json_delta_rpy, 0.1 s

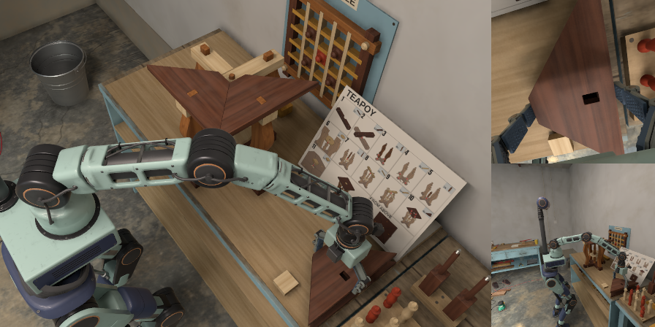R 524 -446 53, 0 0 -100, 0 -100 0, 134. Base. Camera -1 -705 1247, 37 46 -81, 79 -61 1

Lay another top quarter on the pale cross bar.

{"arm": {"position": {"x": 2.4, "y": 5.1, "z": 17.1}, "rotation": {"roll": 0.0, "pitch": 0.4, "yaw": 1.3}, "grip": 0.90}}
